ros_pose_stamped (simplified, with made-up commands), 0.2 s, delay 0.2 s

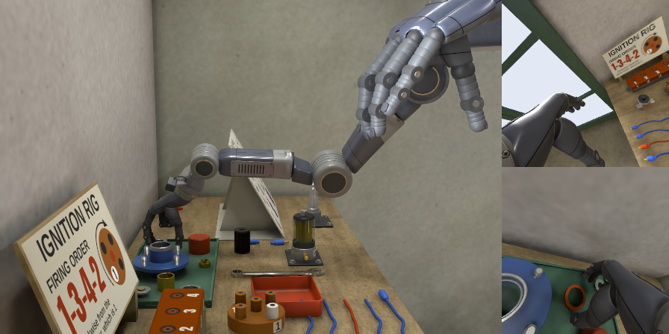R 644 -426 44, 0 0 -100, 78 -62 0, 68, tips 15 5 125, 24 88 126, 6 88 125, -10 40 66, -21 39 60. L 427 411 411, 0 0 -100, -100 0 0, 96, tips 15 12 123, 21 -106 124, 4 -106 125, -13 -107 122, -28 -104 102. Base. Camera 702 902 461, -20 -96 -17, -98 21 0
right_pose: {position: {x: 0.6437, y: -0.4260, z: 0.0441}, orientation: {x: 0.901, y: 0.434, z: -0.002, w: 0.000}}
right_gripper: {position: 0.0679}
right_thumb: {thumb_x: 0.0152, thumb_y: 0.0055, thumb_z: 0.1248}
right_index: {index_x: 0.0238, index_y: 0.0884, index_z: 0.1256}
right_middle: {middle_x: 0.0060, middle_y: 0.0884, middle_z: 0.1254}
right_ring: {ring_x: -0.0099, ring_y: 0.0399, ring_z: 0.0659}
right_little: {little_x: -0.0213, little_y: 0.0393, little_z: 0.0601}
left_pose: {position: {x: 0.4268, y: 0.4106, z: 0.4107}, orientation: {x: 0.707, y: -0.707, z: 0.000, w: 0.002}}
left_gripper: {position: 0.0960}
left_thumb: {thumb_x: 0.0150, thumb_y: 0.0120, thumb_z: 0.1231}
left_index: {index_x: 0.0211, index_y: -0.1057, index_z: 0.1242}
left_middle: {middle_x: 0.0040, middle_y: -0.1062, middle_z: 0.1253}
left_ring: {ring_x: -0.0125, ring_y: -0.1069, ring_z: 0.1215}
left_little: {little_x: -0.0281, little_y: -0.1044, little_z: 0.1022}
base: {forward: 0.0000, left: 0.0000, turn_left: 0.000}

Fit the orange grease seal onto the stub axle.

right_pose: {position: {x: 0.6442, y: -0.4250, z: 0.0420}, orientation: {x: 0.902, y: 0.432, z: -0.003, w: 0.002}}
right_gripper: {position: 0.0680}
right_thumb: {thumb_x: 0.0153, thumb_y: 0.0052, thumb_z: 0.1248}
right_middle: {middle_x: 0.0058, middle_y: 0.0878, middle_z: 0.1253}
right_ring: {ring_x: -0.0099, ring_y: 0.0400, ring_z: 0.0656}
right_little: {little_x: -0.0210, little_y: 0.0393, little_z: 0.0602}
left_pose: {position: {x: 0.4267, y: 0.4108, z: 0.4107}, orientation: {x: 0.707, y: -0.707, z: 0.000, w: 0.002}}
